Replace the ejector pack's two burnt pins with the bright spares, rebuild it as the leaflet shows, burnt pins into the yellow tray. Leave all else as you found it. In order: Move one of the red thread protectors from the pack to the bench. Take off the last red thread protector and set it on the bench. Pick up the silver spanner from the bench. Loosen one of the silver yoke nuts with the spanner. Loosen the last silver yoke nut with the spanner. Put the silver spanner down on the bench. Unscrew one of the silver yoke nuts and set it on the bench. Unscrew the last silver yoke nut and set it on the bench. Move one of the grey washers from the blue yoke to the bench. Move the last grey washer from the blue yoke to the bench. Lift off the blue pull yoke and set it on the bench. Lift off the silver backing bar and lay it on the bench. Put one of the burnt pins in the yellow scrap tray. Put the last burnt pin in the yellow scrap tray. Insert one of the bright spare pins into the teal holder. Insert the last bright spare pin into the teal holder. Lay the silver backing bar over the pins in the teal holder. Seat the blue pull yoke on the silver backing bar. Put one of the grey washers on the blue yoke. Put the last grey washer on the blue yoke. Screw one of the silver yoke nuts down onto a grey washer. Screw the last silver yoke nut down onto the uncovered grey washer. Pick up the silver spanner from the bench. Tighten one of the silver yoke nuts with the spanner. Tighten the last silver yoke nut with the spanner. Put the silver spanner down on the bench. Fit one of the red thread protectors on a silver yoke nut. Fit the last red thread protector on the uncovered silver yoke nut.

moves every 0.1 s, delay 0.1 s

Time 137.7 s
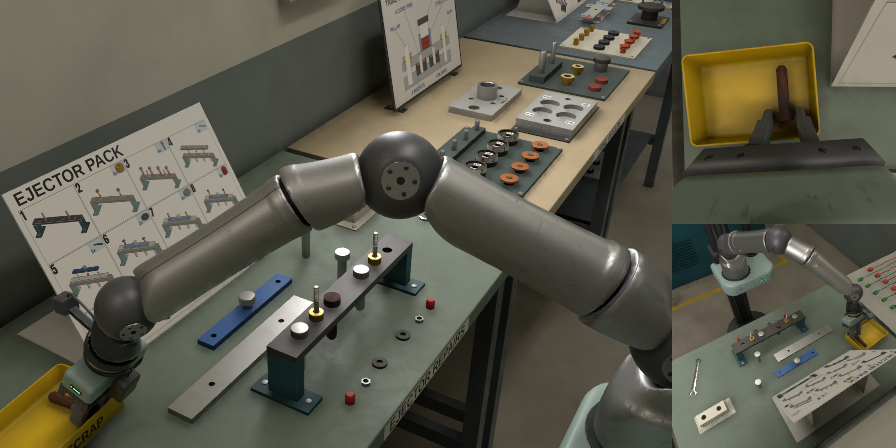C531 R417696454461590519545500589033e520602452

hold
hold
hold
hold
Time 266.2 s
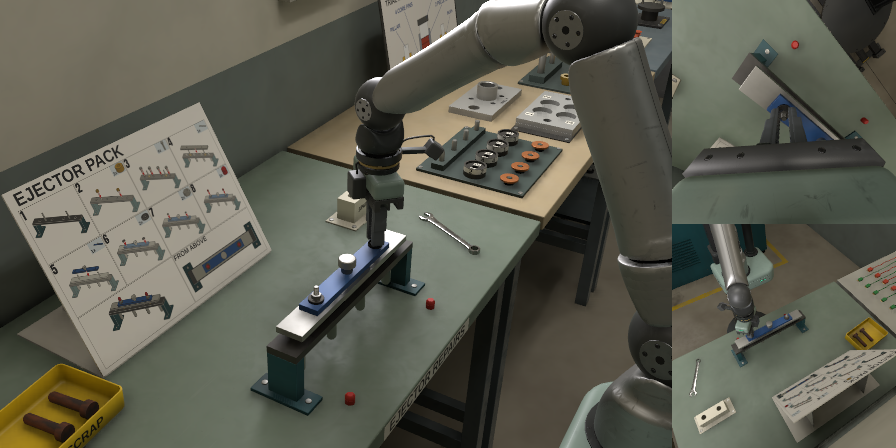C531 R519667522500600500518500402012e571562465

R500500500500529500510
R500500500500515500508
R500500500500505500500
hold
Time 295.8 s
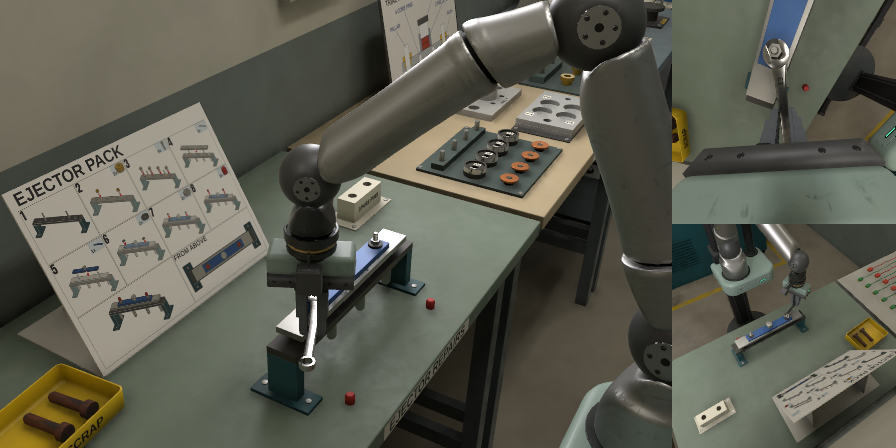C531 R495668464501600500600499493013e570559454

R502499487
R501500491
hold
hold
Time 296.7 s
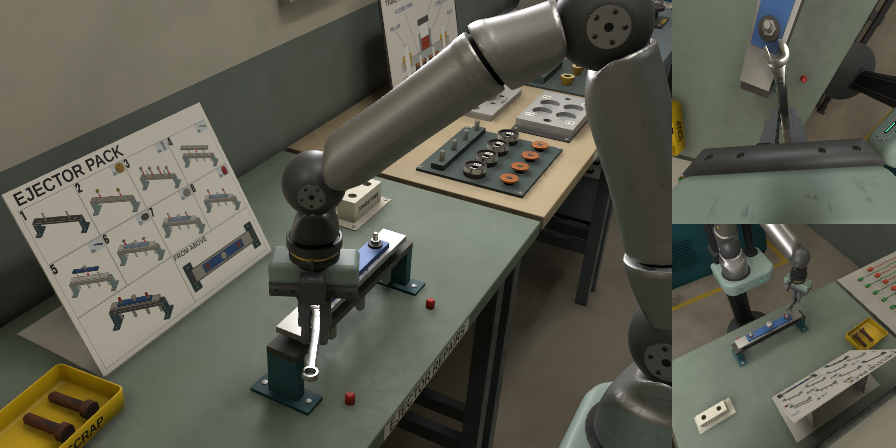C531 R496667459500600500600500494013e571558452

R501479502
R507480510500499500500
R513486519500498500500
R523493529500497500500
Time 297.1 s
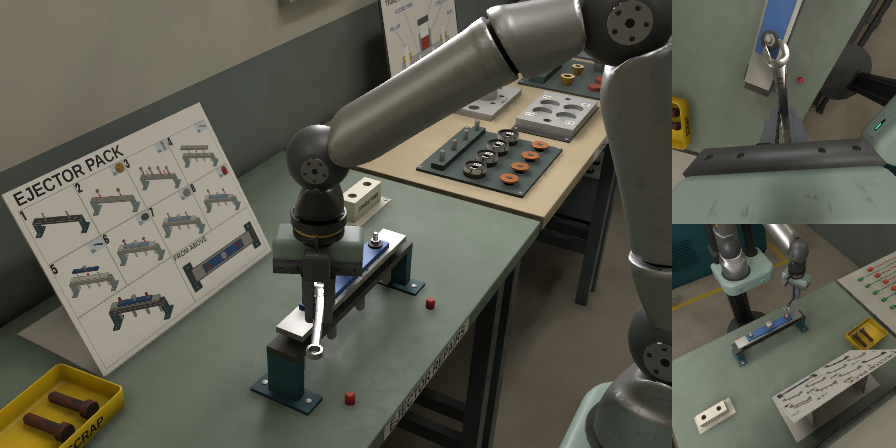C531 R498659462500600500600500495013e575556450

R530498535500495500500
R535502537500494500500
R537504536500494500500
R537506535500493500500
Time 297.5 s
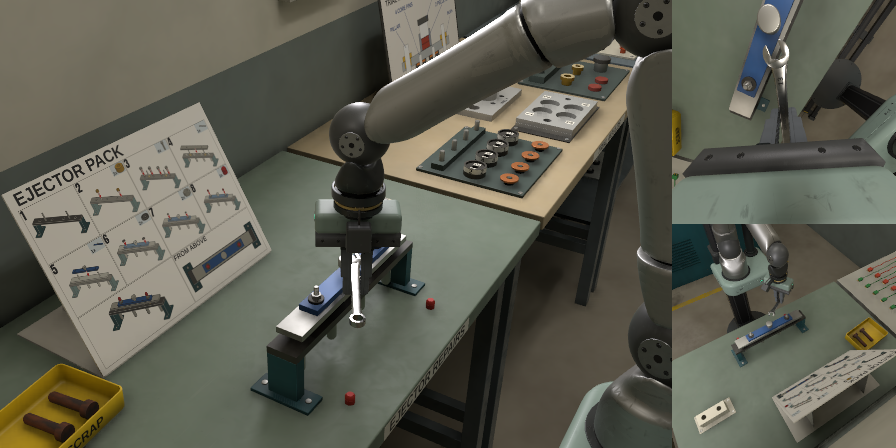C531 R512659477500600500600500503013e583553449

R537507534500493499500
R536508535500493499500
R535509536500493500500
R534510537500494500500e508501512
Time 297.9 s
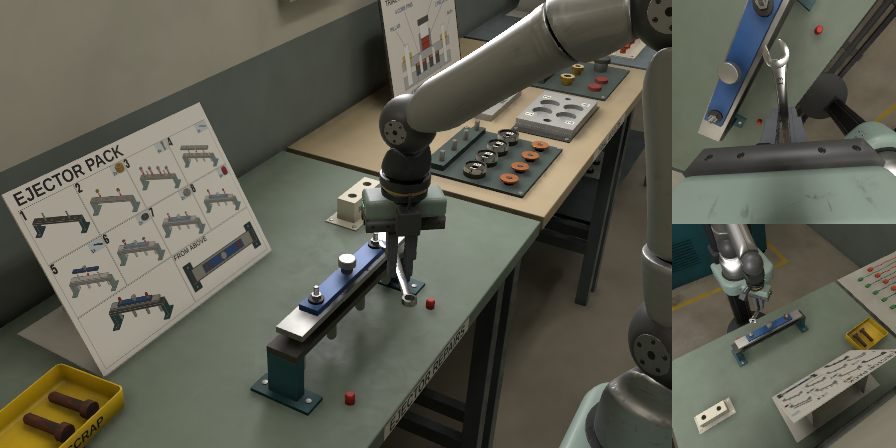C531 R528662492500600499599500514013e589552449

R532511538501494500500
R529511541501494500500
R526511542500494499500
R523512544500494499500
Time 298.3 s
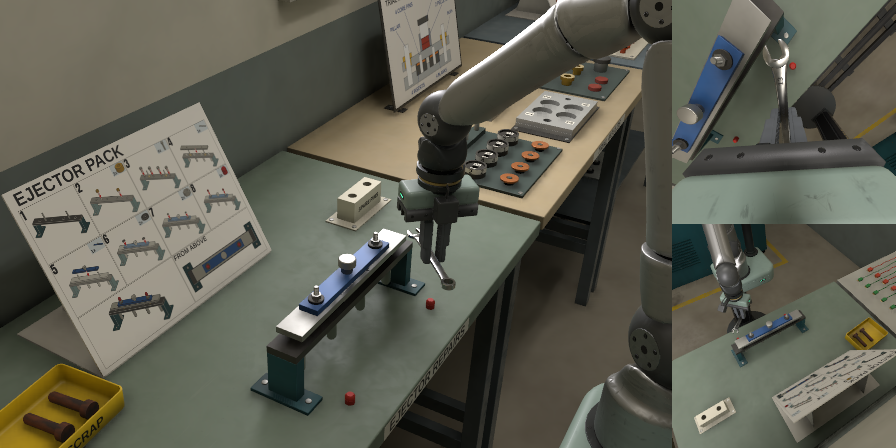C531 R542667510500600500597500523013e591553456

R520513545501493500500
R517514546501493500500
R514514547500494500500
R510514548500494500500
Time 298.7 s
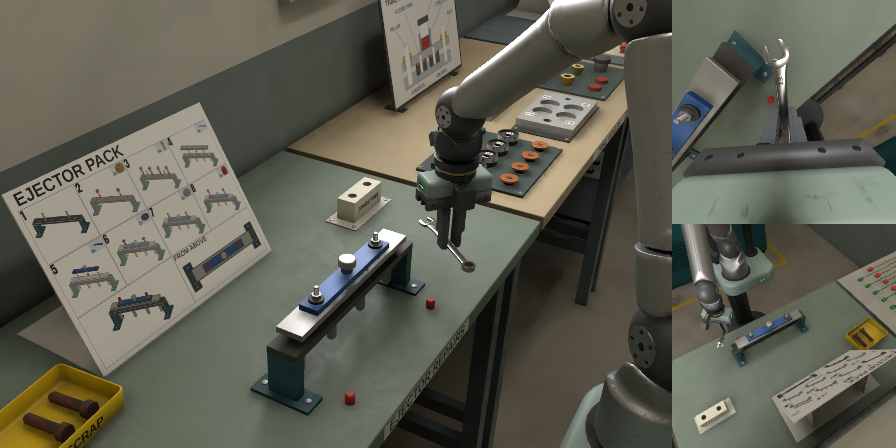C531 R550673530500600500594500533013e591558469

R508514548501494500500e502520537
R507515549501493500500
R506516549501493500500
R504517548501494500500
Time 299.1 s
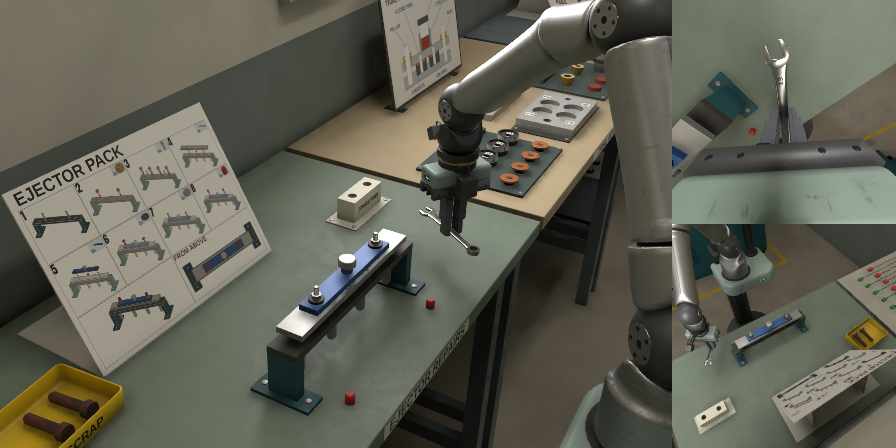C531 R554680552500600499591500542013e591567486

R505517547501494500500
R507520546500495500500
R508522543500496500500
R508523534501497500500
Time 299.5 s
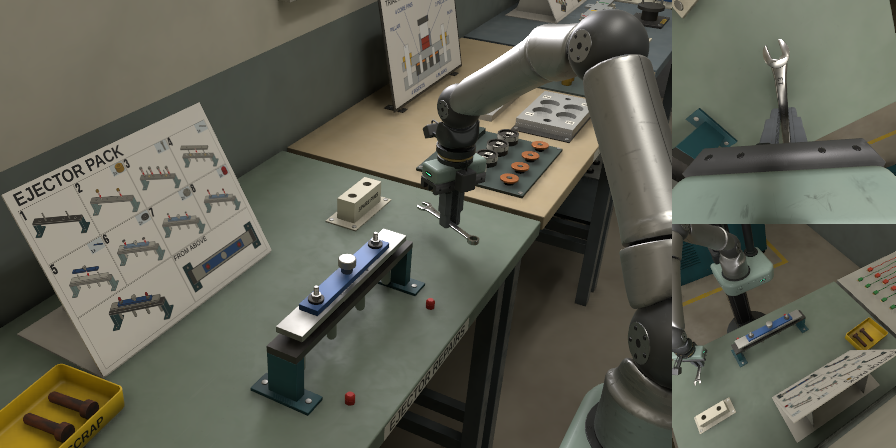C531 R557688572501600499587500550013e591581502

R507522522
R503517511
R500512503
R499508500
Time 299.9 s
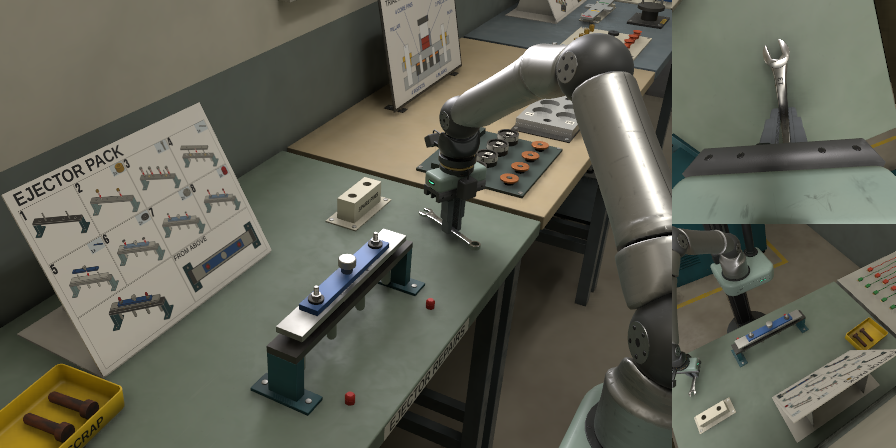C531 R559697581501600500586500551013e591591510

R500505500
R500502500
R500500500500500501518
hold
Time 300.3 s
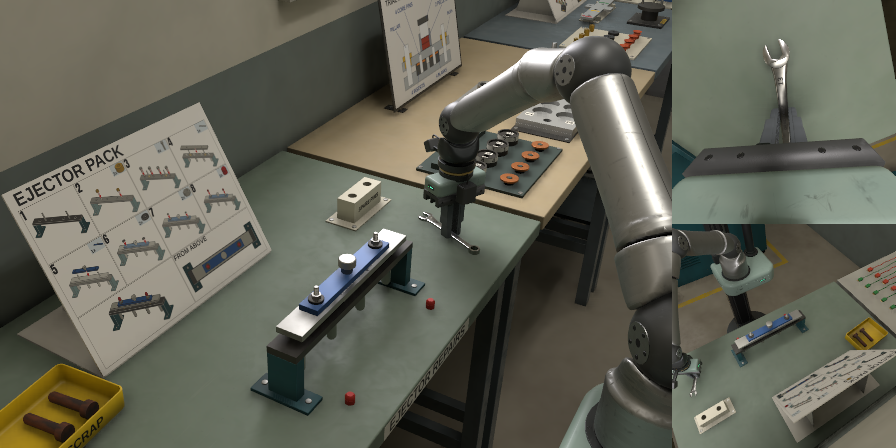C531 R559699581500600500586500551013e590592511

hold
hold
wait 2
R500496500
R500491498
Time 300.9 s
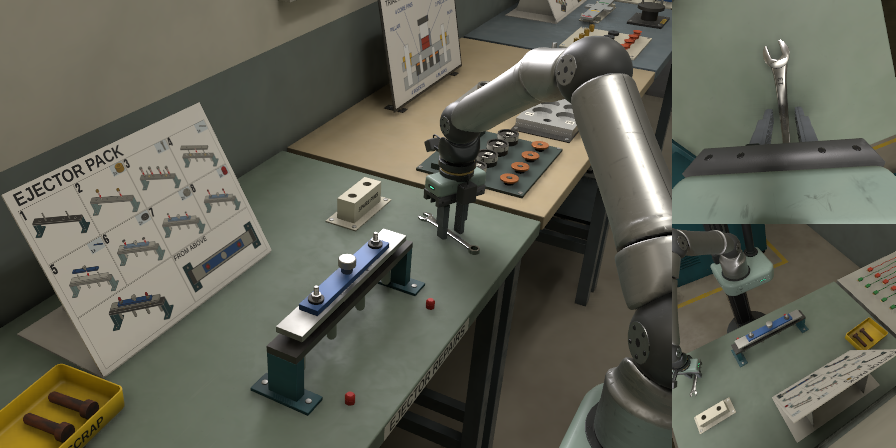C531 R559699581500600500586500551031e591592511

R498487491500498500500
R495485482500496500500
R491486470500493500500
R489487459500490499500e503474478
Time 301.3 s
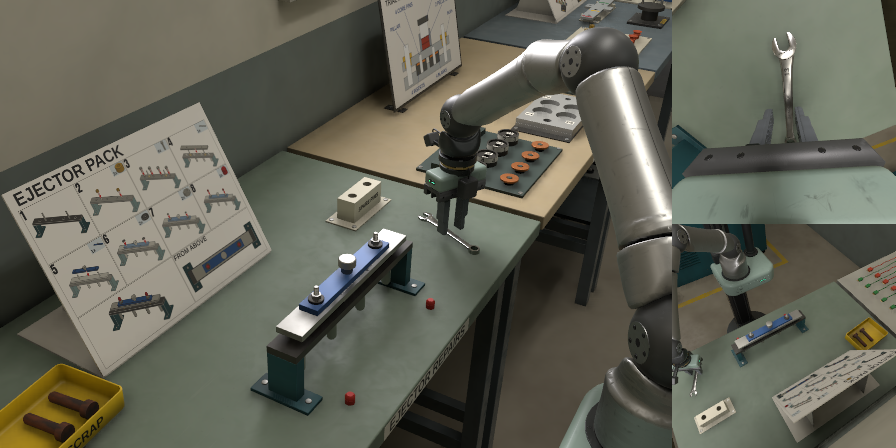C531 R558694577500600500584500554031e591587507

R488489454500488499500e503474476
R488491453499488500500e500476475
R487494453499489500500e498478476
R487495453500489500500
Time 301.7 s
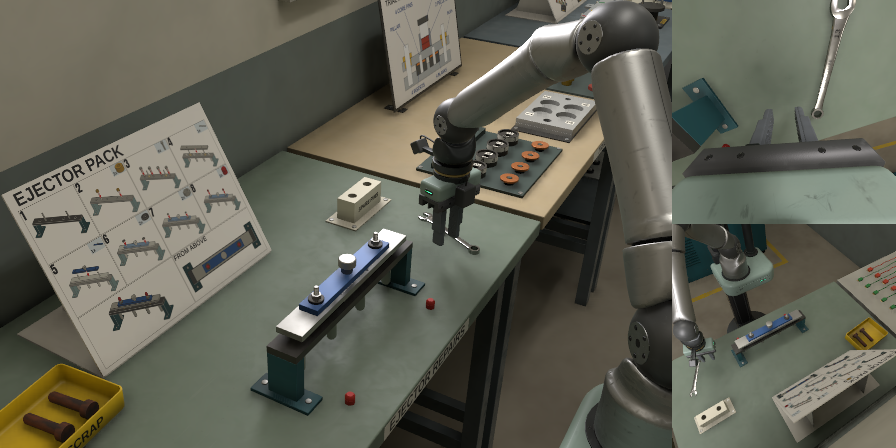C531 R553689558500600500574500567031e592575497

R487497452500488500500
R488499452499488500500
R488501454499489500500
R488503457499490500500
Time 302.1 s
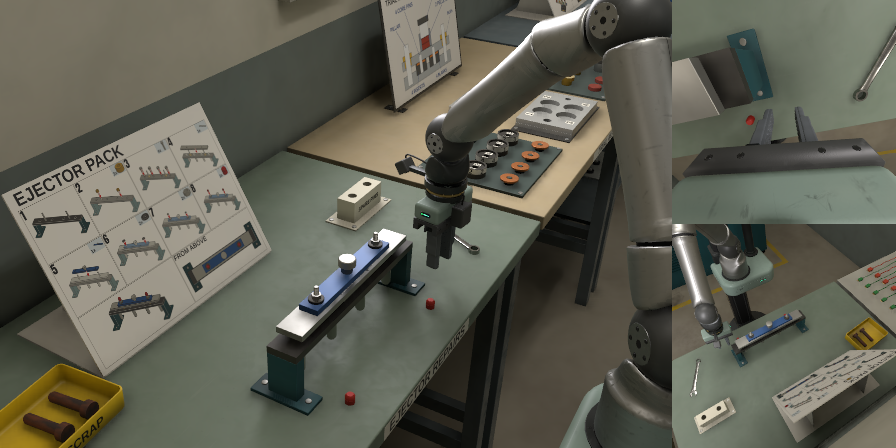C531 R547688536500600501561499580031e590567486

R491507468499494500500
R495509480500497500500
R498506491
hold
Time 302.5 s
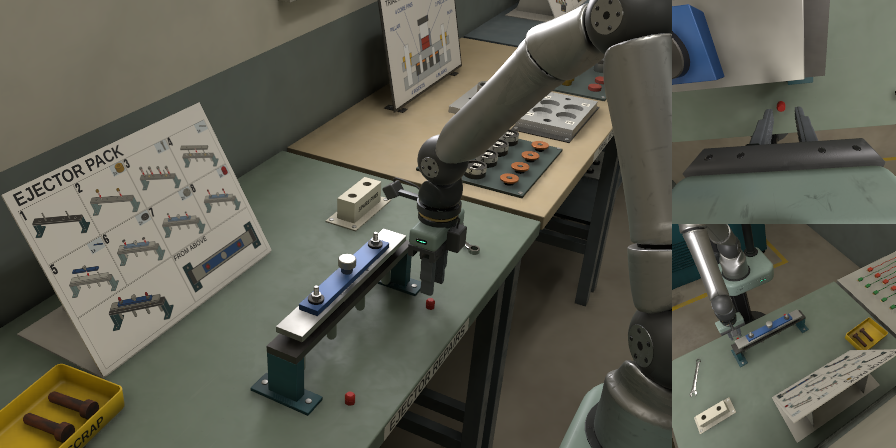C531 R543690522500600500552500585031e588564481

hold
hold
R500509500
R500517500
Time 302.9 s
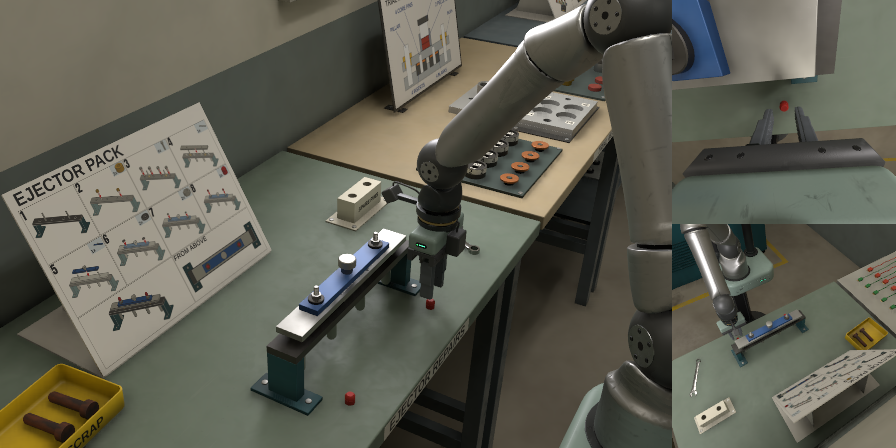C531 R543691521500600500552500585031e588564481

R500517501
R500512500
R500508500
R500506500
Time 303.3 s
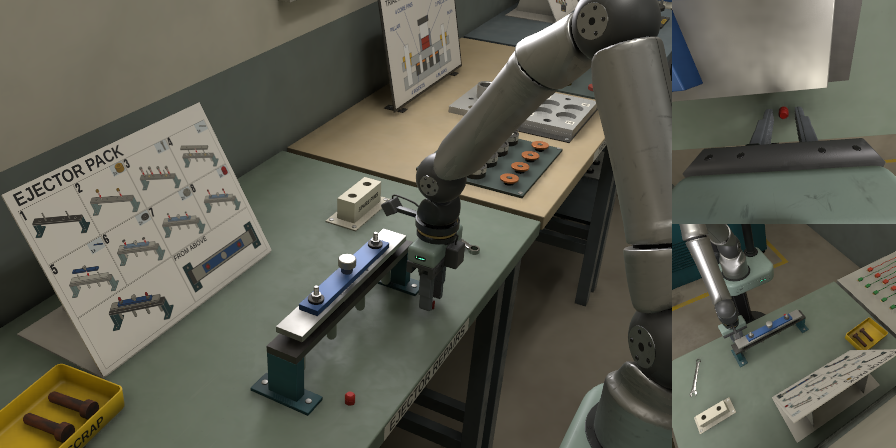C531 R543697521500600500552500585031e585567485

hold
hold
R500500500500500500470
hold
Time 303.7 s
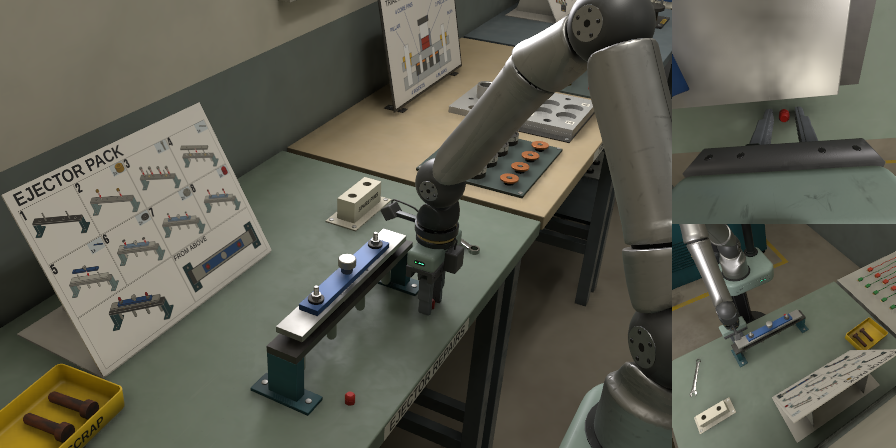C531 R543699521500600500552500585031e585568485

hold
hold
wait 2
R500496500
R500490500
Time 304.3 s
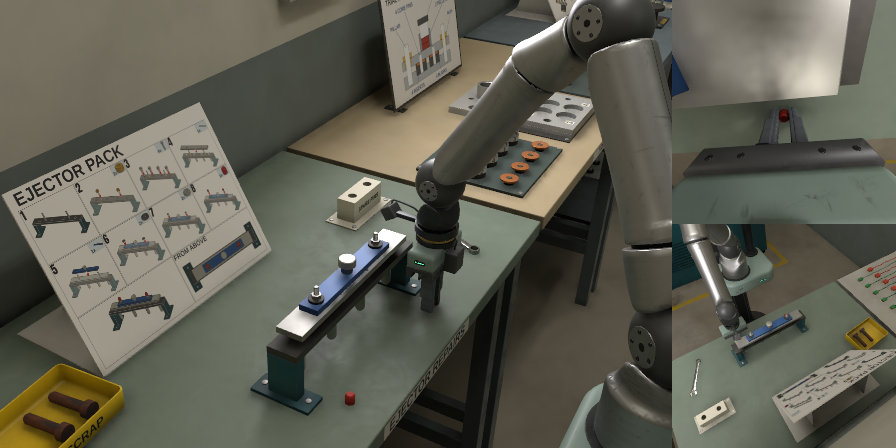C531 R543699521500600500552500585014e585568486

R497480500
R493470500
R488463500
R484459501e507489484
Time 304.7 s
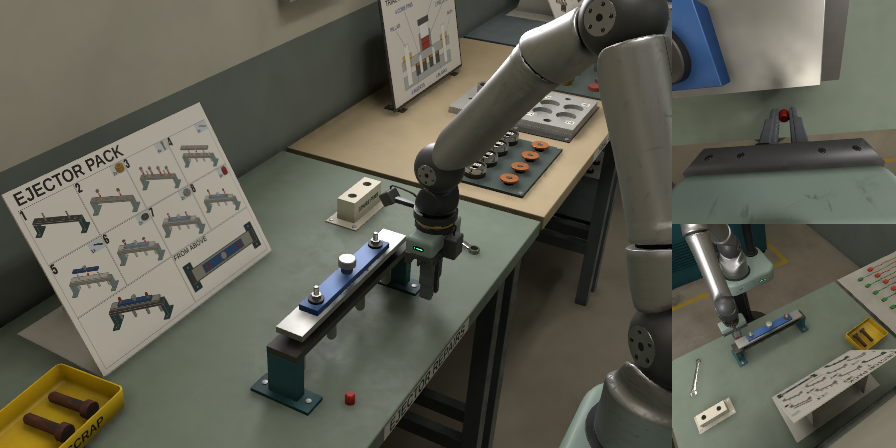C531 R542690521500600500552500585014e587564481

R480458501e505492486
R478459501
R475460500
R474462501
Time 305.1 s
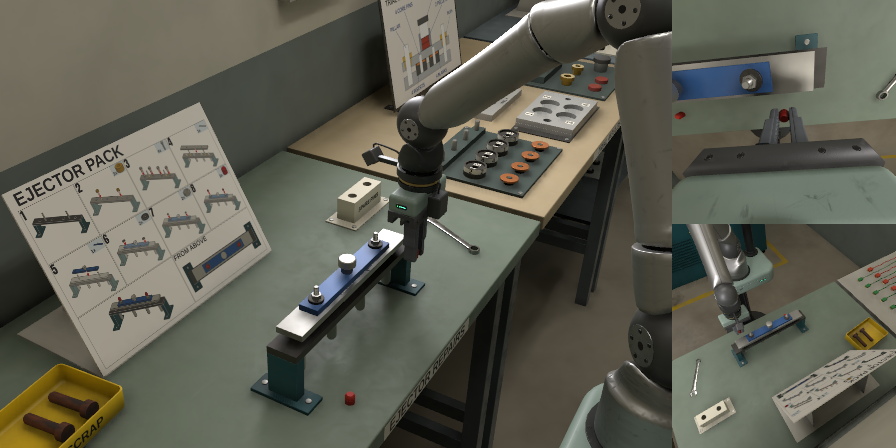C531 R533672522500600500552500585014e589560473

R475466501
R477473501
R482485501
R487496501
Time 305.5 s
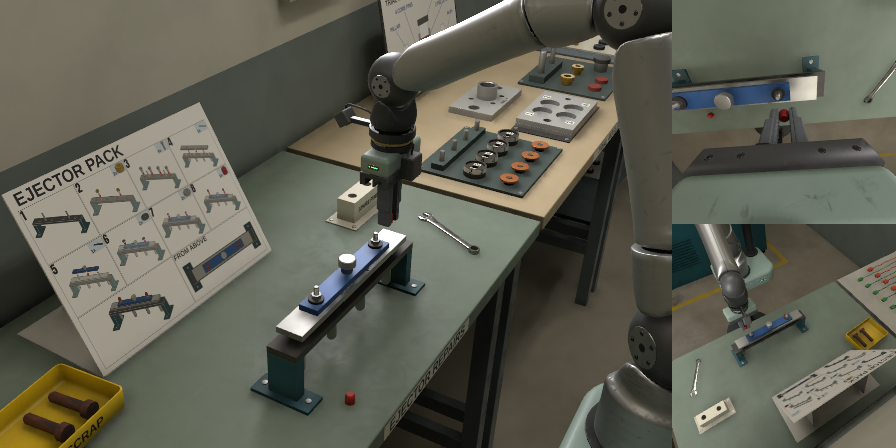C531 R522657522500600500552500585014e586559471

R493502501
R498504500
R500504500
hold
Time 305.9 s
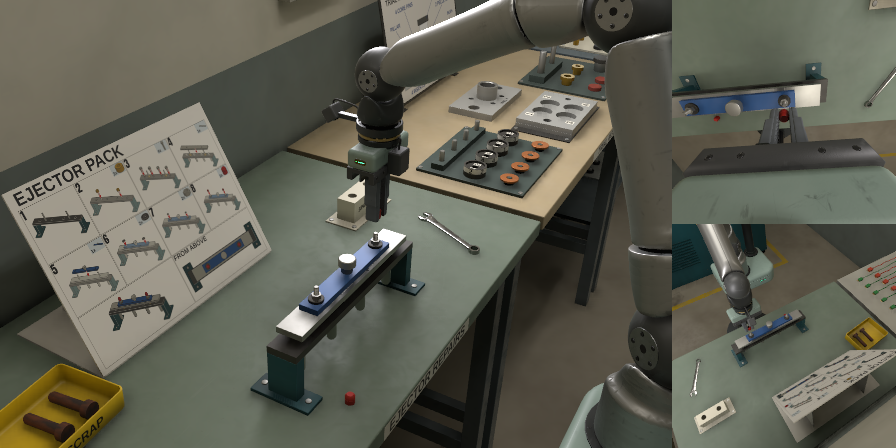C531 R519656522500600500552500585014e584560472

R500501500
R501501500
hold
hold
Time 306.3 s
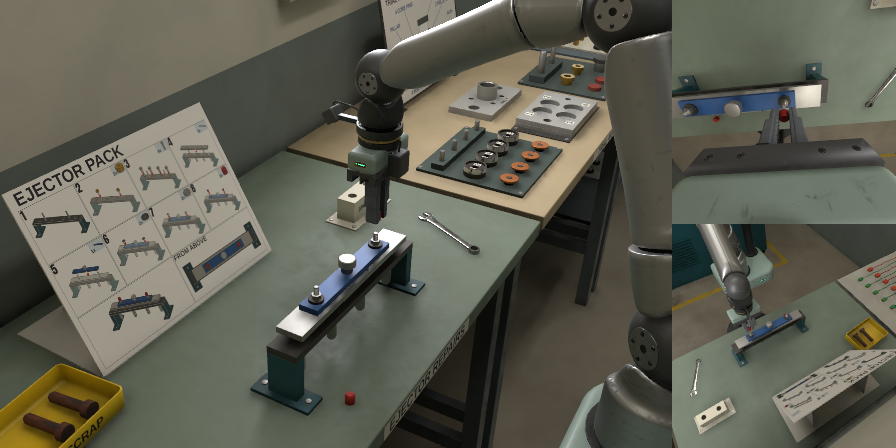C531 R519657522500600500552500585014e584561473

R500505500
R500511500
R500512500
R500509500
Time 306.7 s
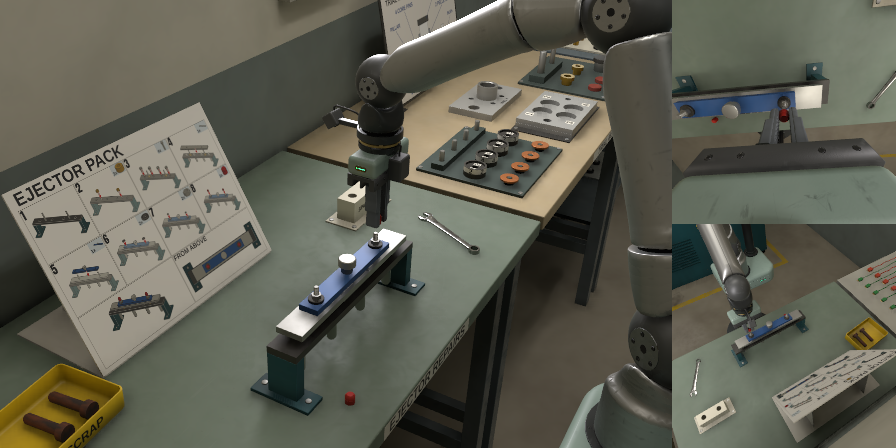C531 R519660522500600500552500585014e584561473

R500506500
R500505500
R500504500
R500504500
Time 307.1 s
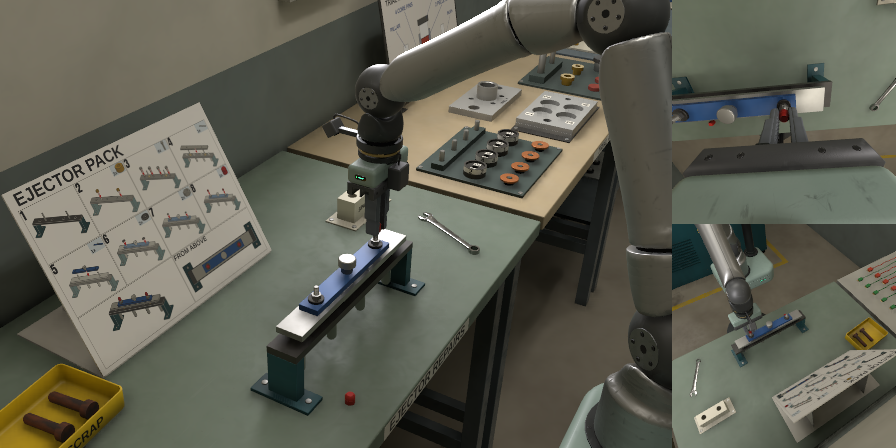C531 R519663522500600500552500585014e583562475

R499504500
R499505500
R500506500
R500505500
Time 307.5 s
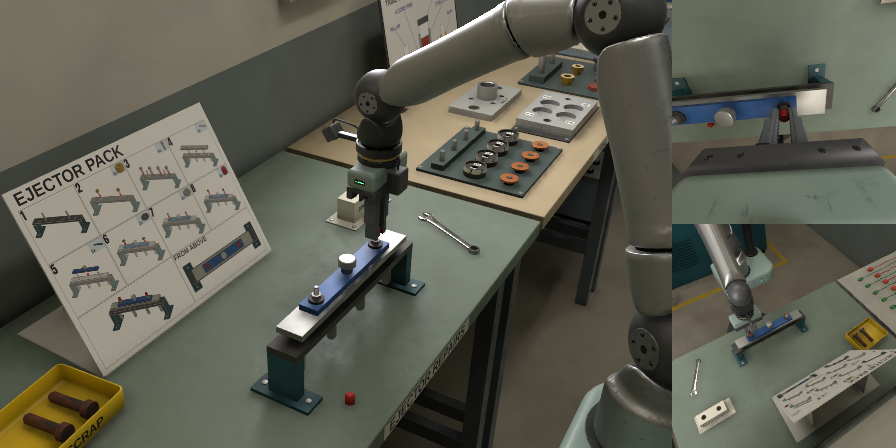C531 R519665522500600500552500585014e583562475

R500505500
R500507500
R500506500
hold
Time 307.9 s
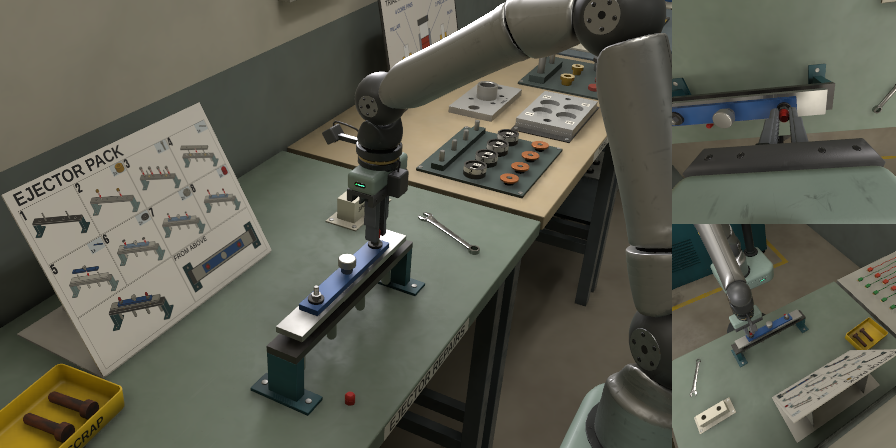C531 R519665522500600500552500585014e583563476

R500503500
R500501500
R500499500
R500498500
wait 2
R500498500500500500516
hold
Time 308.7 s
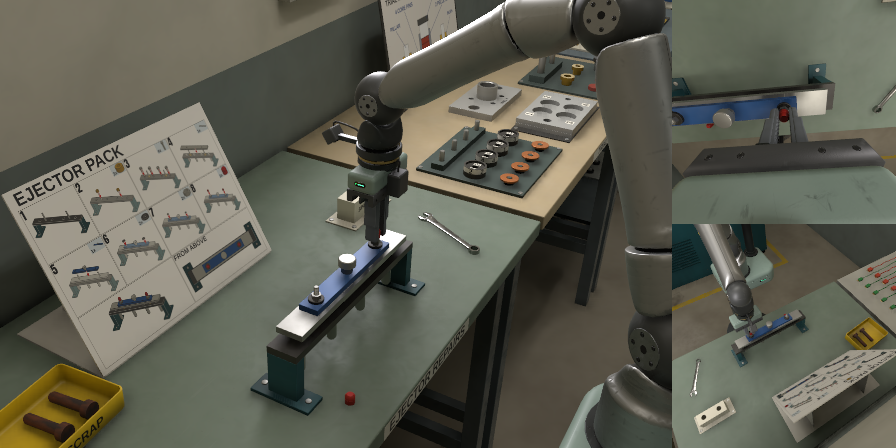C531 R519665522500600500552500585014e583563475

hold
hold
R500496500
R500489500
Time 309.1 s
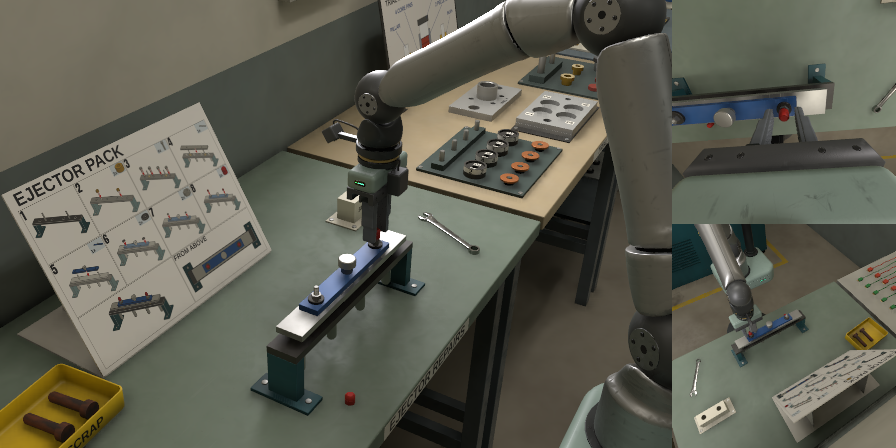C531 R519665522500600500552500585030e583562475

R500483497
R499479492
R497483482
R494493469
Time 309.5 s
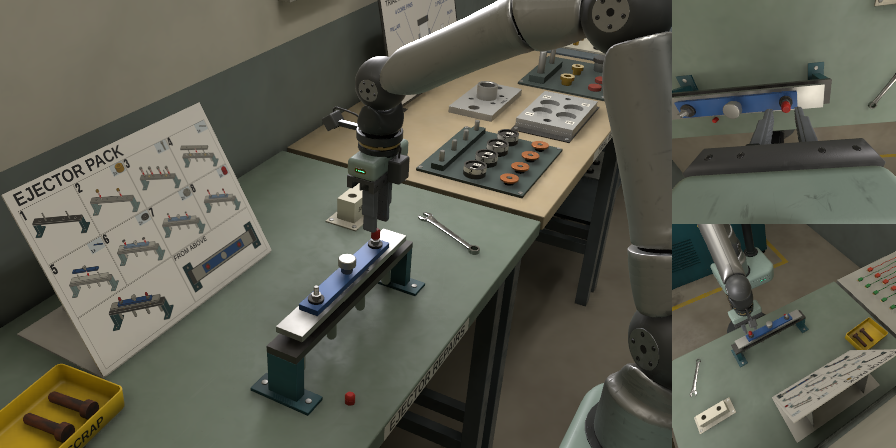C531 R519658521500600500552500585030e584560472

R493505460
R492514456
R492520456
R492523457e496499494
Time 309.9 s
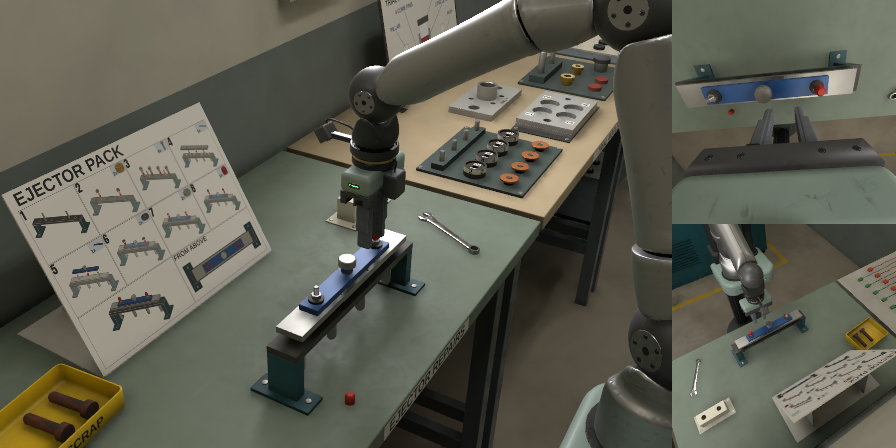C531 R516659505500600500552500585030e584557464

R493525458
R493527459
R493528459
R493529461
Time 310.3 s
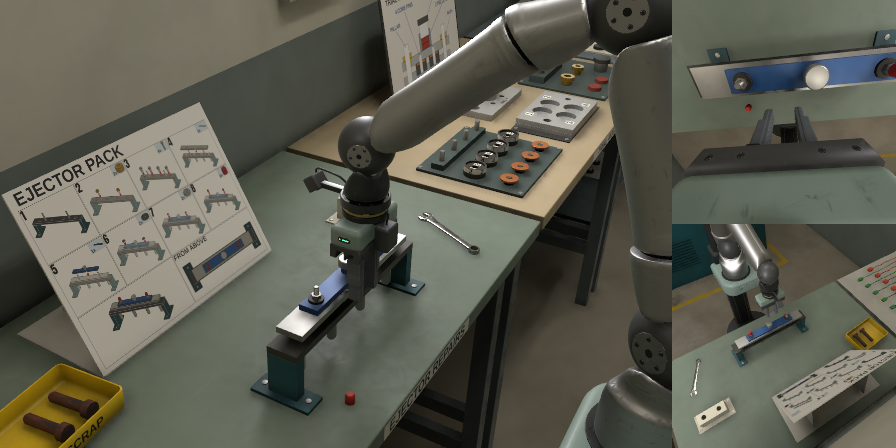C531 R512670486500600500552500585030e581557461

R493530463
R494532465
R495529471
R496524480
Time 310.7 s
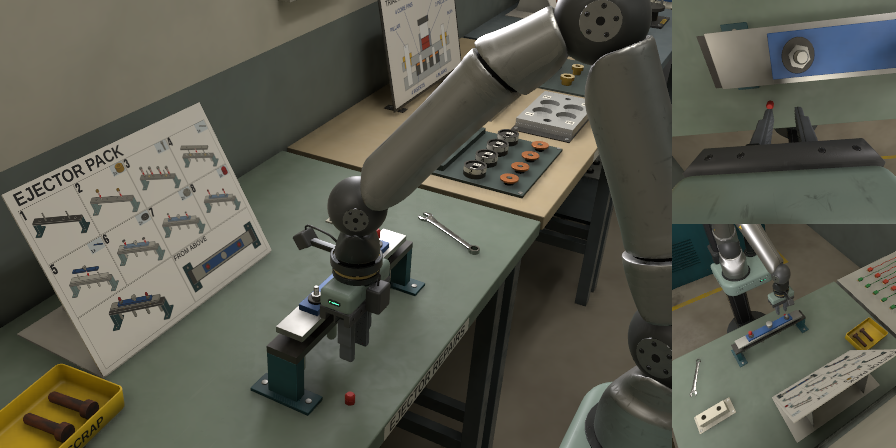C531 R509684469500600500552500585030e572560462

R498516490
R500506496
hold
hold
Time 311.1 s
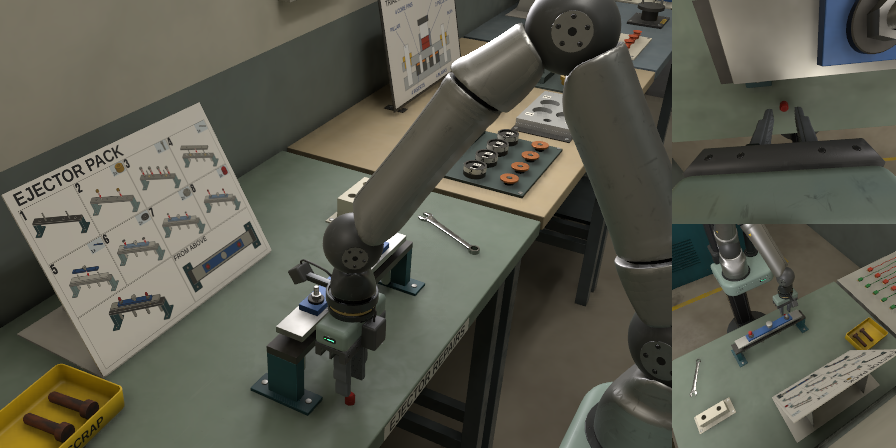C531 R508691463500600500552500585030e566563462

hold
R500509500
R500517500
R499517501
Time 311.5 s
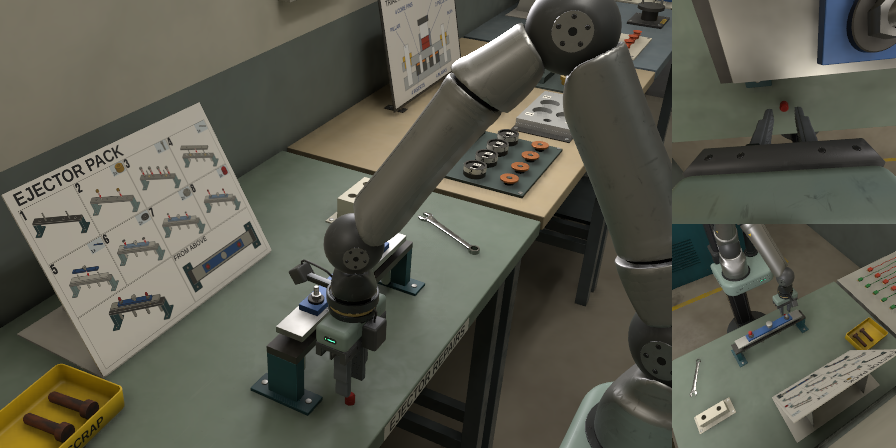C531 R509692463500600500552500585030e565563463

R500512500
R500508500
R500506500
hold
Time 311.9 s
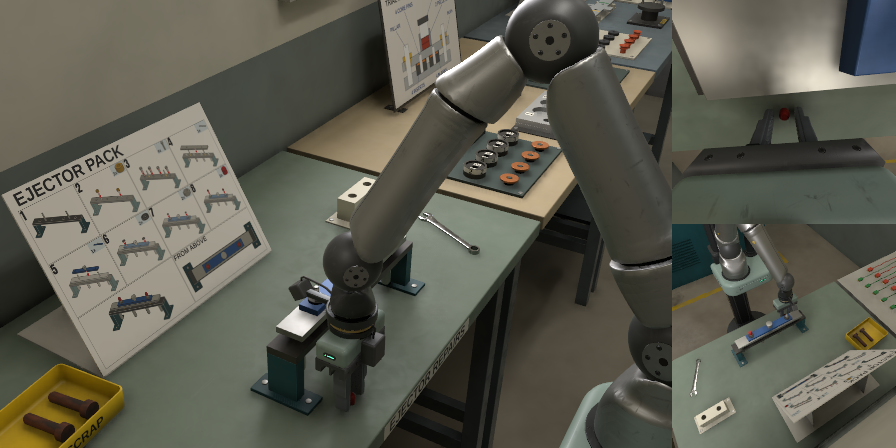C531 R508698463500600500552500585030e561566464

hold
R500500500500500500470
hold
hold
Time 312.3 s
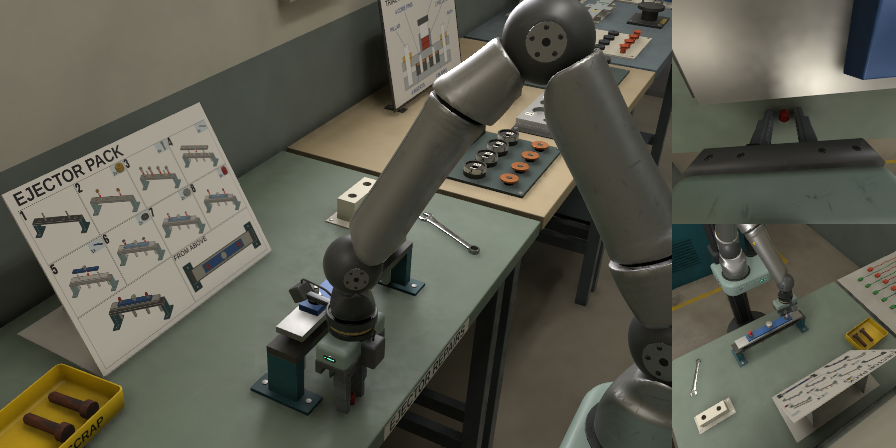C531 R508699463500600500552500585026e560566464

hold
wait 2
R500496500
R500490500
R499480503
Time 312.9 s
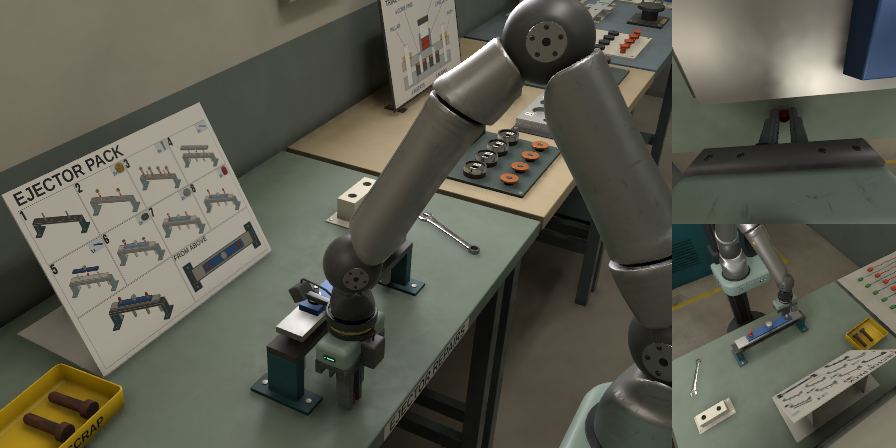C531 R508698463500600500552500585014e561566464

R497470506
R494462510
R491459514
R489459517e518492498
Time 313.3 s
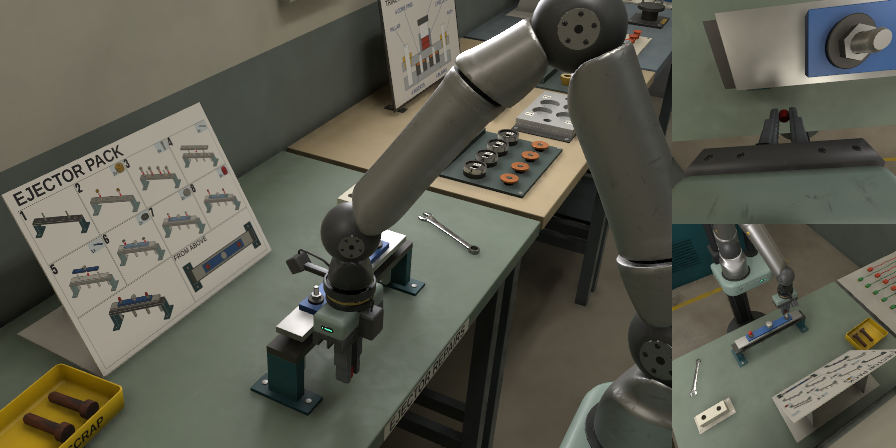C531 R507686466500600500552500585014e569561461

R488459519
R488460521
R487462521
R487467522
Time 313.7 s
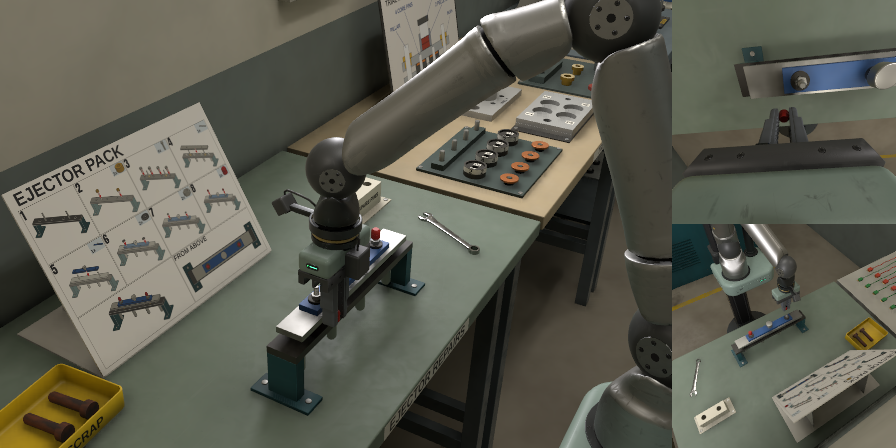C531 R502667474500600500552500585014e575558460

R487473521
R490485516
R494496511
R497502506
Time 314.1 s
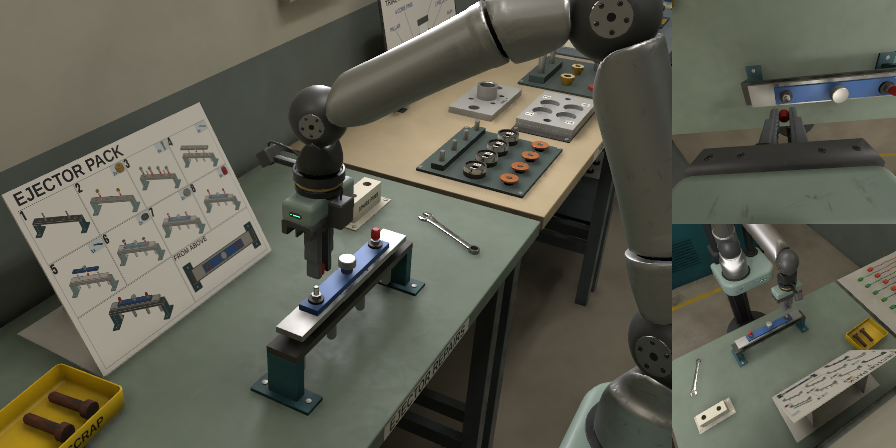C531 R497656483500600500552500585014e576559462

R499504502
R499504500
hold
hold
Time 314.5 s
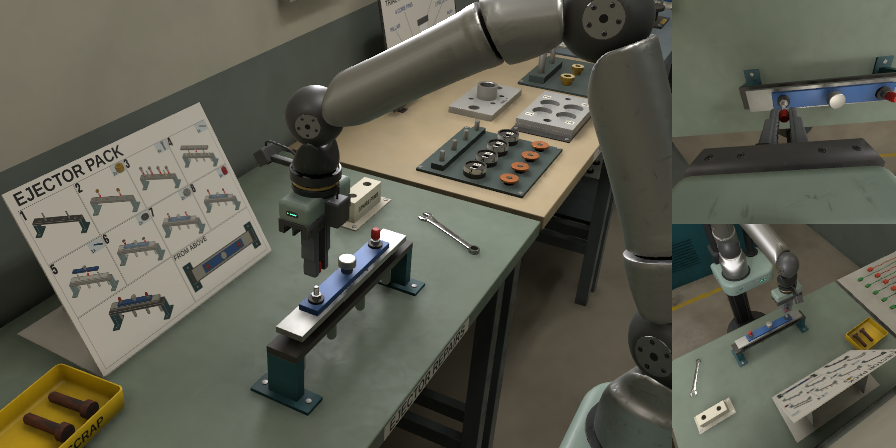C531 R496657484500600500552500585014e574559463

hold
R501506499
R501512499
R500512500
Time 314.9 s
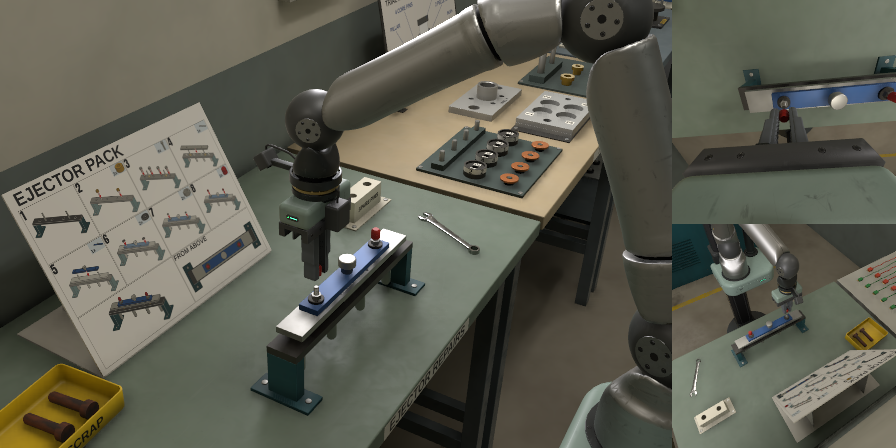C531 R496659484500600500552500585014e574560463

R500509500
R500507500
R500505500
R500504500
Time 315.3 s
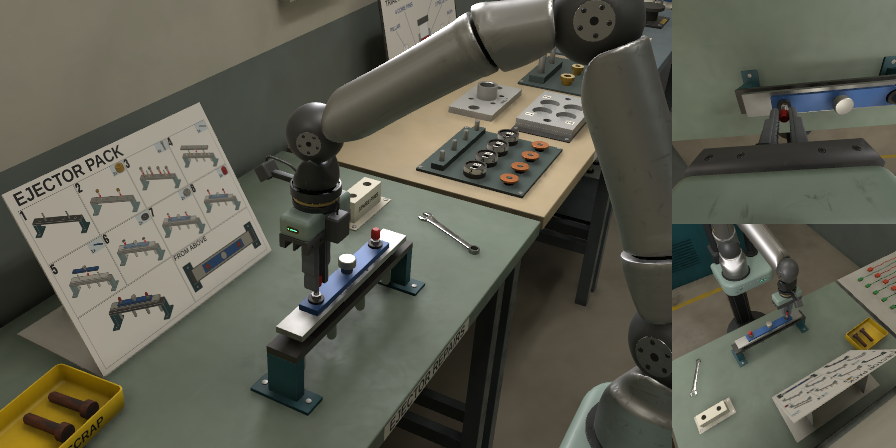C531 R496663484500600500552500585014e573560464

R500504500
R500504500
R500505500
R500505500
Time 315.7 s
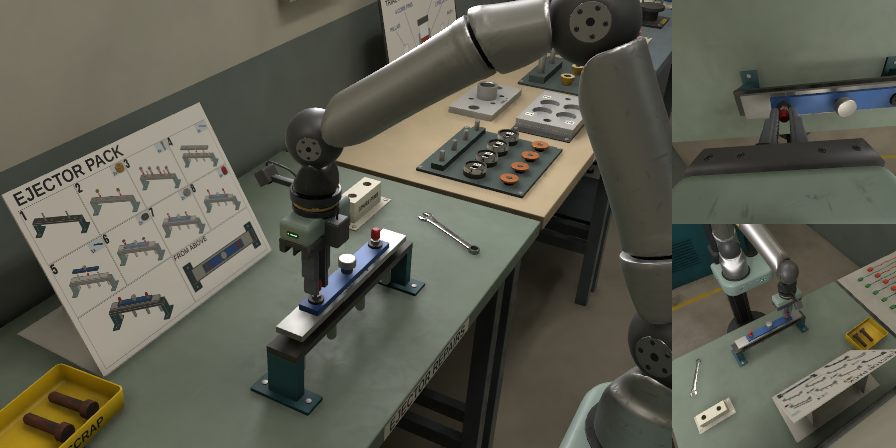C531 R496664484500600500552500585014e572561465

R500505500
R500506500
R500507500
R500506500
